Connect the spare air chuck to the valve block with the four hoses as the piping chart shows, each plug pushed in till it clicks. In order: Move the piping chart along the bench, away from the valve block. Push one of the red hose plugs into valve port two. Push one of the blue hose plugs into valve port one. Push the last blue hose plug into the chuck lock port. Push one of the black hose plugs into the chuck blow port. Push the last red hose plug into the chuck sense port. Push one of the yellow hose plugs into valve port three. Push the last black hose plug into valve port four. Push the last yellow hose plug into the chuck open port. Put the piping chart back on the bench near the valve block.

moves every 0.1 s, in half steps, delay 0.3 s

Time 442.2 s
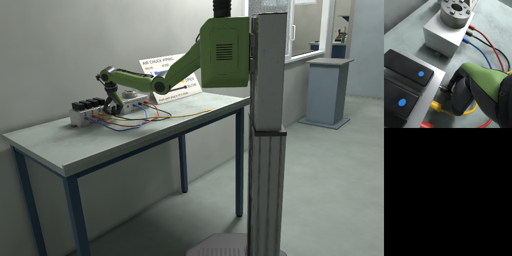C520 R385616639457587475558548566004t518532607i518559609m506543574r490540566e462573613

Rm500500497r500500497
Rm500500497r500500497
Rm500500497r500500497
hold
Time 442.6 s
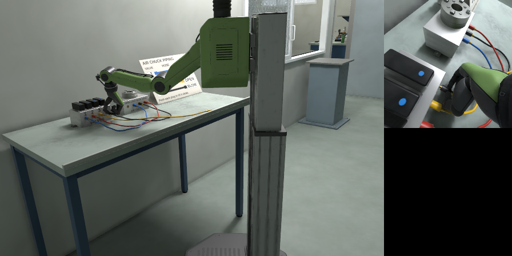C520 R385616639457587475558548566001t518534605i519558608m506543570r490540562e462573613

Ri505479484m500500497r500501498
hold
hold
R493500502m500501498r500501499
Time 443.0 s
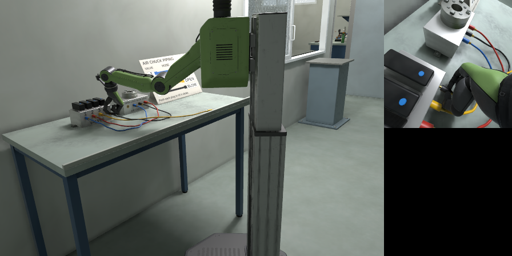C520 R385616639457587475558548566001t518534606i518557608m506543567r490540558e462573613

R488500505
R488498507
Rm500501499r499501499
hold
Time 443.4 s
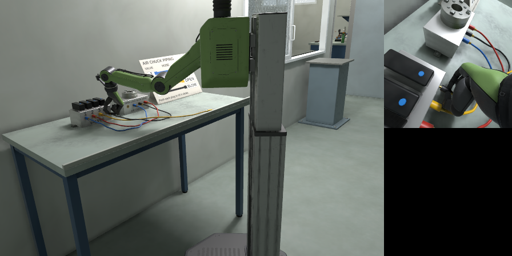C520 R385616639457587475558548566001t518534606i518558608m506544564r490542557e462572613

hold
hold
hold
R488498507499500502500
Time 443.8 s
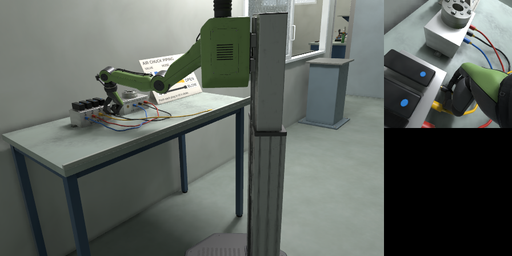C520 R385617639457587475558548565002t517535606i518558608m506545562r489543556e461571613

R485498508
hold
hold
hold
hold
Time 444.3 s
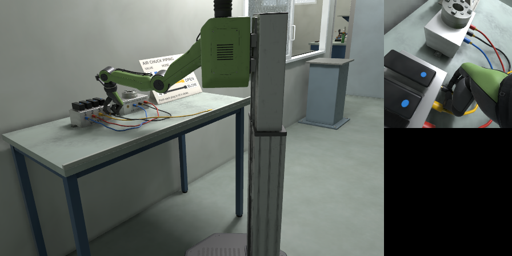C520 R384617639457587475559548565001t516535605i518558608m506545562r489543556e461571613

hold
R485498508
R483498510
hold
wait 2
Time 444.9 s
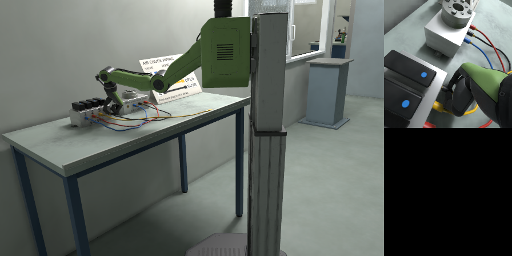C520 R384617639457587475559548565001t516535605i518558608m506545562r489543556e461570613

hold
hold
R482498512
R482496513
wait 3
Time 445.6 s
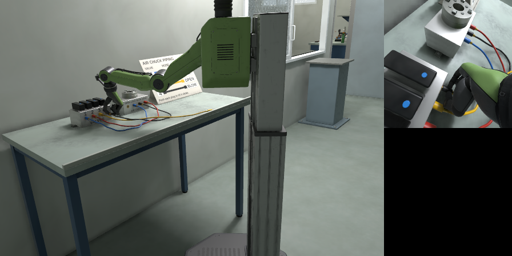C520 R384617639457587475559548565001t515535605i518558608m506545562r489543556e460570613

hold
hold
R482498513
hold
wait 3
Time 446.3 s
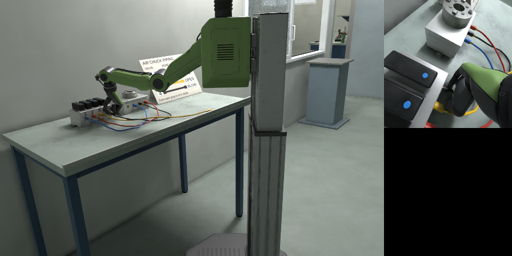C520 R384617640457586475559548565001t515536605i518558608m506545562r489543556e460569613

hold
hold
hold
R482498513
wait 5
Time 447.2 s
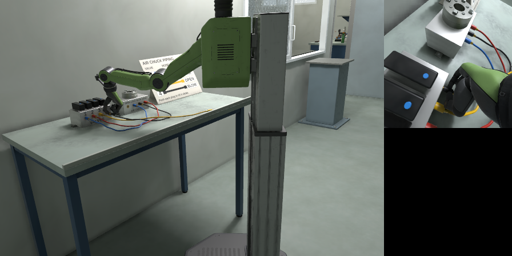C520 R384617640456586475559548565001t514536605i518558608m506545562r489543556e460569613

R481498515499498502500
R478498519
hold
hold
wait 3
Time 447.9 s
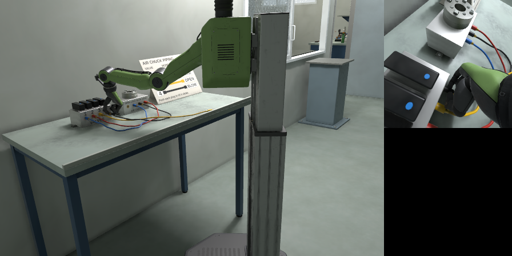C520 R383617640457586475559548565001t513536605i518558608m506545562r489543556e459568614

R480496519
R477496521
hold
hold
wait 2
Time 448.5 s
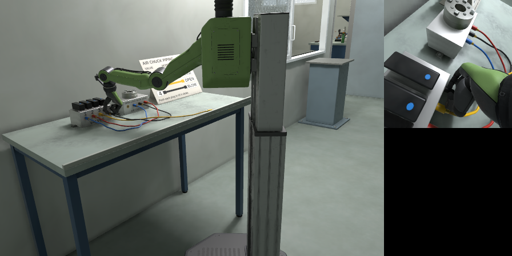C520 R383617640457586474559548565001t512536605i518558608m506545562r489543556e459568614

hold
R481494515
R482494512
hold
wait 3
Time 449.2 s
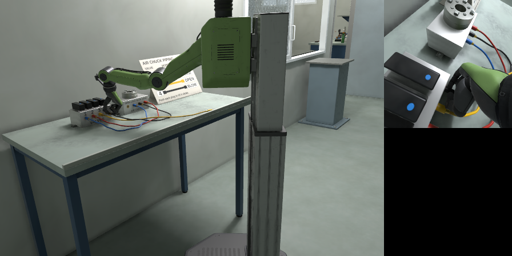C520 R383617640457586475559549565001t512536605i518558608m506545562r489543556e459568614

hold
R480492513
R478492512
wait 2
R483494510499498502500
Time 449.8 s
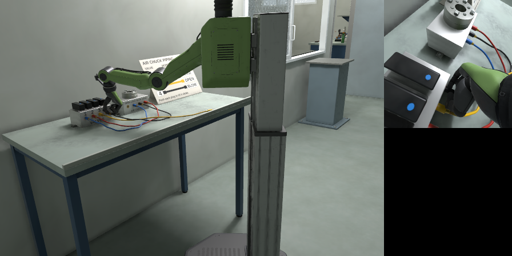C520 R383616640457586474559549565001t512536605i518558608m506545562r489543556e459568614

hold
hold
R491498504500500500500t504511494i503488493
R500496500499500498500t501500500i500499500
R508482500499500496500t499498500i498501500
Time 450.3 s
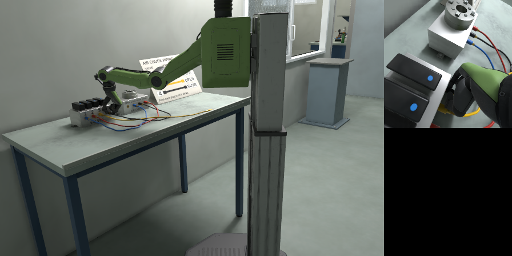C520 R382616641456586474559549565001t513536605i518558608m506545562r489543556e458567614

R515460506500502494500t499497500i497502499
R518428518502508494500t499496500i499502499
R516404532502514499500t501497500i500503499m500499502r500499502
R506396545501518502500t501490502i498510500m500499507r500499505
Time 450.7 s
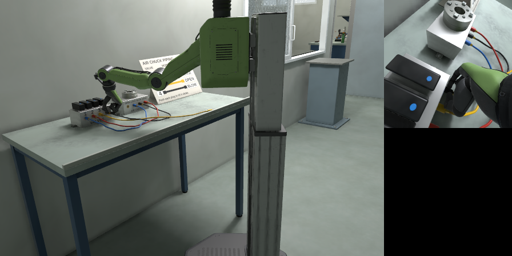C520 R383614641458587475560548564003t513535605i518561609m506545562r489543556e459568614

R499402554501520504500t501485504i498517501m500498507
R497406560500520506500t500483511i497523513m500499507r501499505
R504412566502522507500t501481516i499521517m500500505r501499505
R515430577504522507500t502486514i499513512r500499505
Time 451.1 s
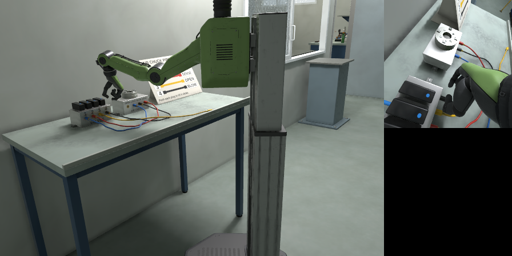C520 R386595648456587480567547558014t514526606i517568608m506544567r489542559e458563618

R528452591505522506500t502491507m500500502r500499503
R538478600506524502500
R544492600506524502500t501498500i500499500m500500501
R540498584506520502500t499498500
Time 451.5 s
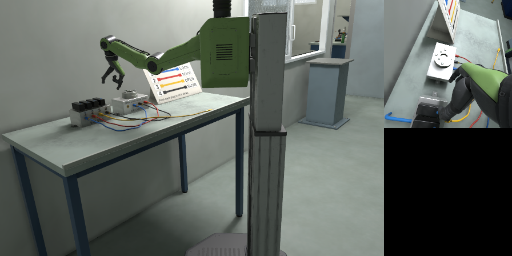C520 R386580661450586487572549549047t515506622i515592625m506543573r490541564e456551625

R531498565506516502500t499499500
R519498537
R507500512502504501500
hold
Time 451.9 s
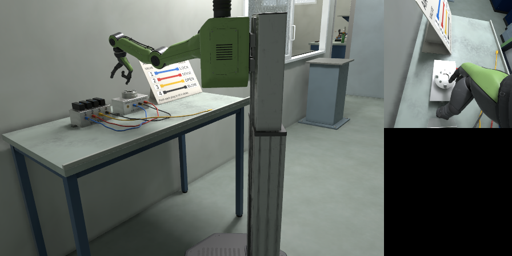C520 R395577683447585500579549538051t516502624i515591625m506543574r490540566e459545634

hold
hold
hold
R501500498
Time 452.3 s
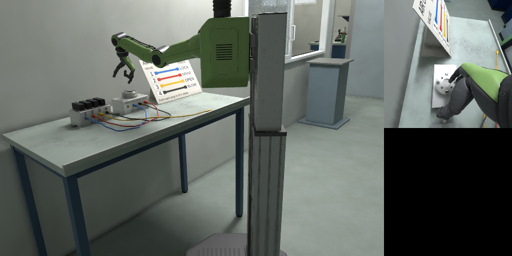C520 R396577686447585502579549536051t515502624i515591625m506543574r490540566e461544636

hold
hold
R501498498
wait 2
B500500503
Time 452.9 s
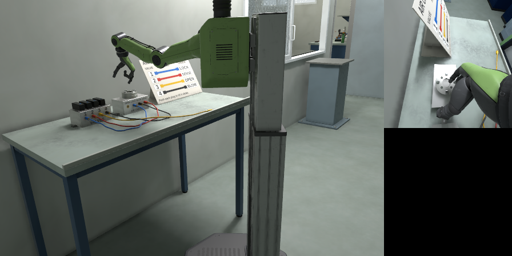C520 R396577686447585502580549536051t515502624i515591625m506543574r490540566e461545636

B500500511
B500500523
R499500498 B500500536
R497500495 B500500548
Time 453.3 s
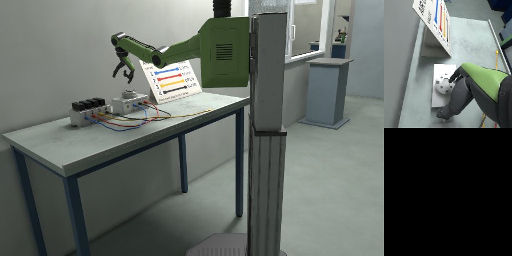C520 R396577685447585502579549536051t515502624i515591625m506543574r490540566e461545636

R498500495 B501500558
B501500566
R499500497 B501500573
B500500578
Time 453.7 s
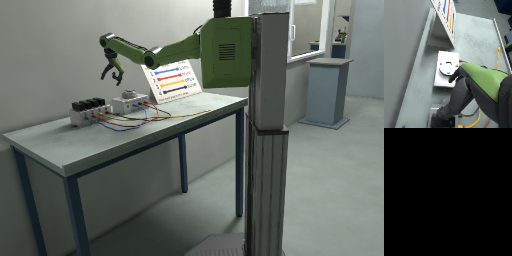C520 R381577668447585496575549545051t515502624i515591625m506543574r490540566e452545628

R499500497500498500500 B500500581
B500500582
R501498498 B501500582
B501500579
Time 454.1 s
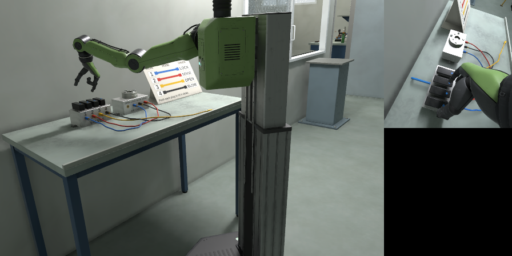C520 R357577632449585485564549560051t515502624i515591625m506543574r490540566e436545609

B501500574
B500500567
B500500558
B500500548
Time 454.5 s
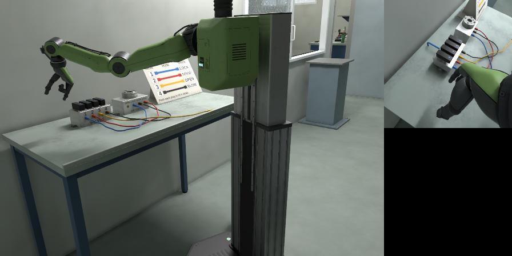C520 R341577587454585474548549573051t515502624i515591625m506543574r490540566e423545583

R501500504 B501500537
B501500525
R498500504500502500500 B500500513
R499498505 B503500504
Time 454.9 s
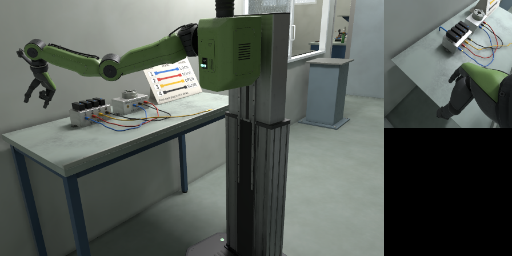C520 R336577555459585467536549580051t515502624i515591625m506543574r490540566e417545563

B512500500
B525500499
R495504491 B536500499
B546500500
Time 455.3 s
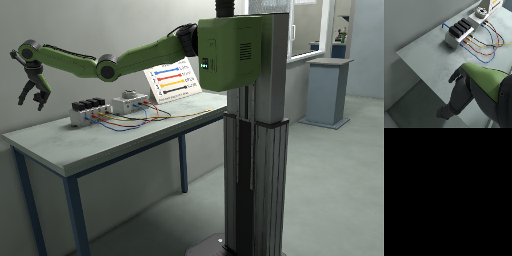C520 R335577549460585466534549581051t515502624i515591625m506543574r490540566e416545557

B555500500
B562500500
B567500500
B569500501
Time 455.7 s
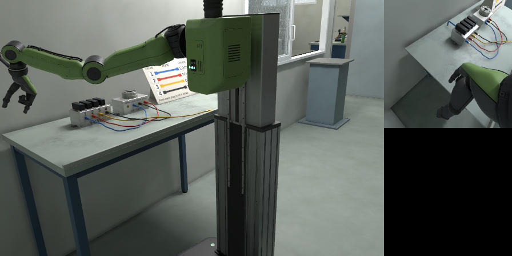C520 R323577538460585465533549581051t515502624i515591625m506543574r490540566e406545548

B570500501
B568500501
B565500500
B559500500
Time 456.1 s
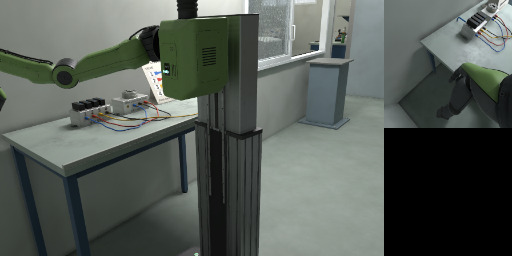C520 R304577523460585465533549581051t515502624i515591625m506543574r490540566e385545531

B551500500
B542500501
B531500501
B519500500
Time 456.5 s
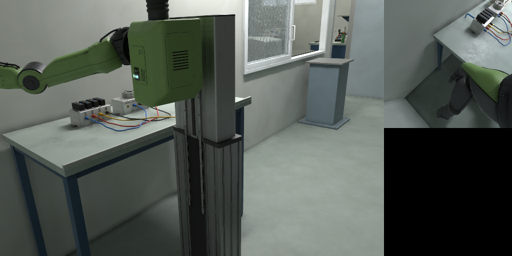C520 R281577504460585466533548581051t515502624i515591625m506543574r490540566e364545514

B508500499
B502500496
B500500490
B500500482
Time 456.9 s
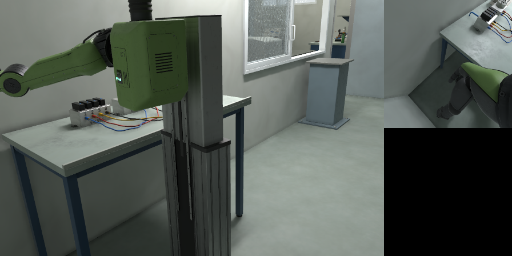C520 R273577496460585466533548581051t515502624i515591625m506543574r490540566e354545505

B501500474
R499500503 B502500466
R501500504 B503500459
B503500453
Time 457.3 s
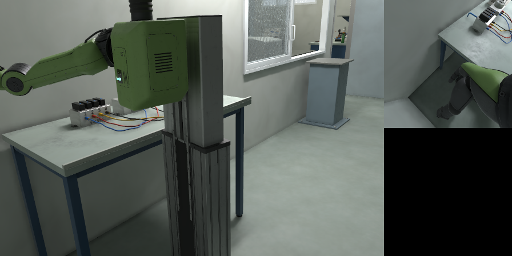C520 R273577503459585467536549580051t515502624i515591625m506543574r490540566e354545508

B503500447
B503500441
R501498502 B504500435
B504500430
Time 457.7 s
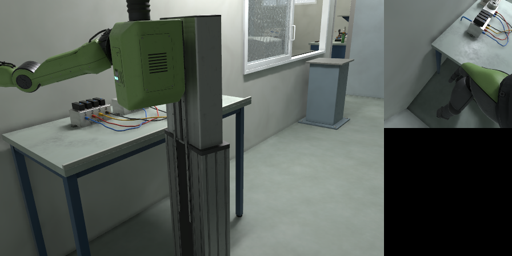C520 R275577528455585472546548575051t515502624i515591625m506543574r490540566e356545521

B504500425
R500500500 B505500421
B505500418
R500500500 B505500415
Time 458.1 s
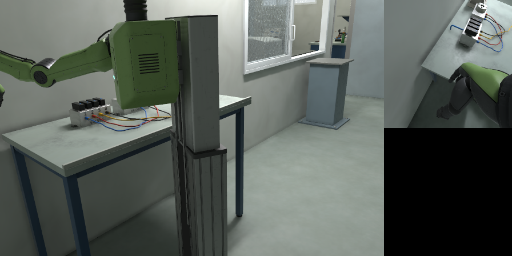C520 R285577564451585481559548565051t515502624i515591625m506543574r490540566e362545542

B505499413
R502498501 B506499411
B506499411
B505499410
